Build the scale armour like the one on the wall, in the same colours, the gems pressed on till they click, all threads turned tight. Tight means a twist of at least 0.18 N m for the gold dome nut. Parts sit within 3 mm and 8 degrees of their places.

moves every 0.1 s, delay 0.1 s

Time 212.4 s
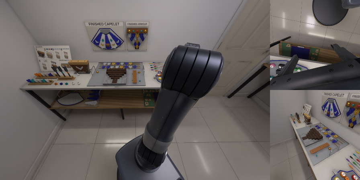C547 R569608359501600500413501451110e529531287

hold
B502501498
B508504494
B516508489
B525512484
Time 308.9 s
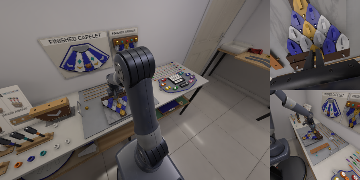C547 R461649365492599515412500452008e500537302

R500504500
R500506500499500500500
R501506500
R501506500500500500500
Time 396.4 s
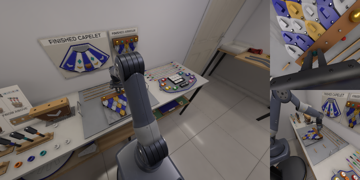C547 R464652383500600500400500500017e496548320

R501497499
hold
hold
R501497499500500500512
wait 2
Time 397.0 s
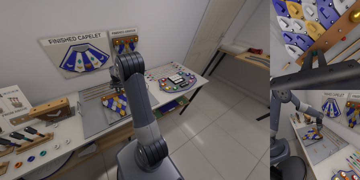C547 R464652382500600500400500500017e496548319

hold
R501494500
R501484501
R505480512500497501500
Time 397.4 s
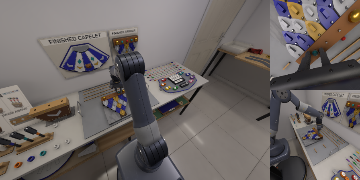C547 R464651382501600500400501500029e496547319

R511482530501493501500
R515493543502490501500
R517506548503489501500
R518515550503489501500
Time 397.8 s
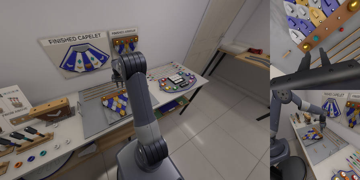C547 R467644394499600501400499491029e498550323

R517518549503489501500
R517518548503488501500
R517518548503488501500
R517519549504489500500
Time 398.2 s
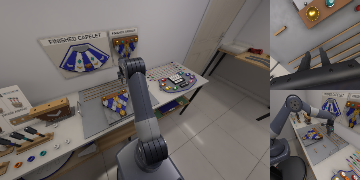C547 R474651416497600504403499474029e500563338

R516519548504489500500
R515517543503490501500
R513514534502492501500
R508509522502495500500
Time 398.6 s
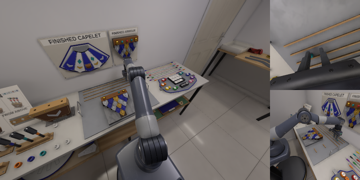C547 R481660436496600508409499458029e502584352

R503503510
hold
R500499499501500500500
hold
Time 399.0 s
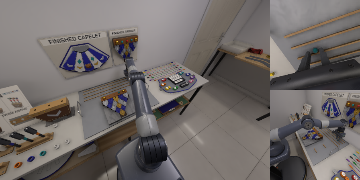C547 R483662443495600509411500454029e503593355

hold
R500503499
R500508499
R500510499
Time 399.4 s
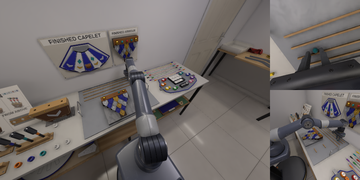C547 R483663443495599509411500454029e503593355

R500508499
R500505499
R500503499
hold
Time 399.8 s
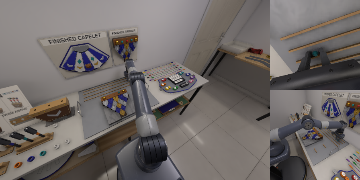C547 R483666442495599509411500454029e503594356

hold
R501499499500500500480
hold
hold
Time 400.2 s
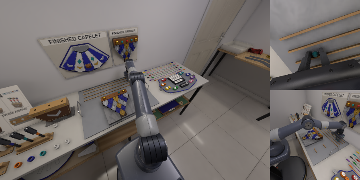C547 R483667442495599509411500454024e503594356

hold
R500498499
R497491493500499500500
R492483485500498500500
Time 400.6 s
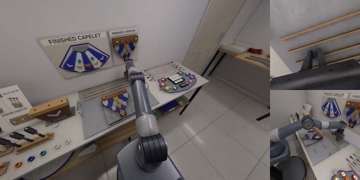C547 R483667442495599509411500454017e503594356

R484481472500497500500
R478484459500495500500
R474485452500494500500
R475485452500495500500
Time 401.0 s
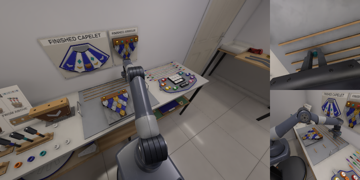C547 R477660431495599509414500450017e500577348

R475487452499495500500
R475487452499494500500
R474487453499494500500
R474486453499495500500
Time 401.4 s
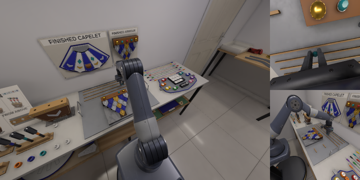C547 R467655413494599509417500443017e496560334

R474487452500495500500
R475488452500494500500
R475492452499494500500
R476496454499494500500
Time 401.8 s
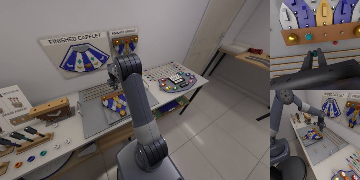C547 R455650392494599509422501437017e493549320

R479500461500495501500
R485502471500497501500
R493502485
hold
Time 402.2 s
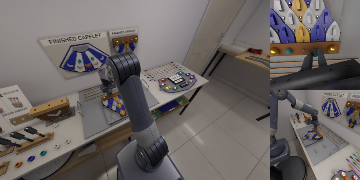C547 R445649372493599508428500431017e491544311

hold
hold
R500499500
R500499500500499500500
R501501500
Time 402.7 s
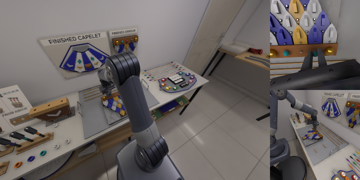C547 R445649371493599508428500431017e491544311

R501503499
R501504499
R500505500
R501507500
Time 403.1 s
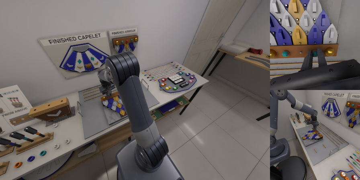C547 R444651371493599507429500430017e490545311

R501508499
R501509499
R501512499
R501514499
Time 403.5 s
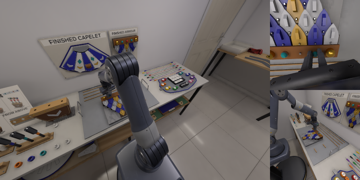C547 R444652372492599508429500430017e490545312

hold
R501513499
R501512499498500499500
R501508499
